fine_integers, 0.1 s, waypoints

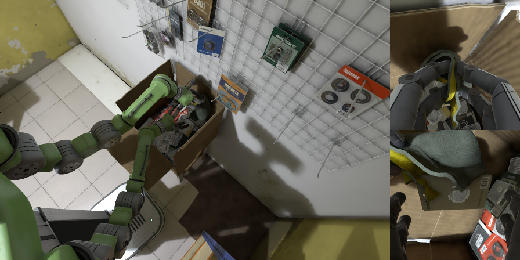R 683 120 890, 95 2 -31, -27 -43 -86, 126, tips 18 -74 147, 18 74 146, -18 74 146, -18 -74 147. L 753 80 989, 58 -34 -74, -28 -94 21, 1, tips 18 7 147, 18 -10 148, -18 -9 147, -18 9 147. Camera 369 -281 1913, 27 26 -93, 75 -66 3
68308,12002,89022,-18061,11212,-12910,12610,1838,-7368,14686,1842,7405,14630,-1842,7418,14615,-1842,-7390,14688,75318,8028,98923,26604,-2821,9505,113,1813,679,14721,1842,-1033,14787,-1842,-902,14736,-1842,912,14732

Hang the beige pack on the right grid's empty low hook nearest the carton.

69803,11989,88327,-17007,11622,-13938,12610,1839,-7461,14691,1842,7397,14637,-1842,7409,14621,-1842,-7409,14607,75308,7994,98853,26686,-2849,9360,0,1816,-2670,12447,1842,3690,11182,-1842,3592,11245,-1842,-3552,11272
